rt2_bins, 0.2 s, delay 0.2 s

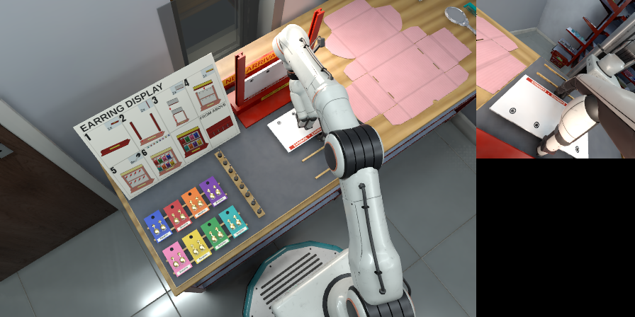R 588 -270 29, -1 0 -100, -100 0 1, 131, tips 21 -10 177, 34 143 178, 9 143 178, -14 57 94, -31 56 84. Base. Camera 259 244 1096, 30 -20 -93, -56 -83 0

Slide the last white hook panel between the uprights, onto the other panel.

0 128 128 128 128 128 128 27 128 130 128 128 126 128 128 126 127 128 128 128 128 128 128 128 128 128
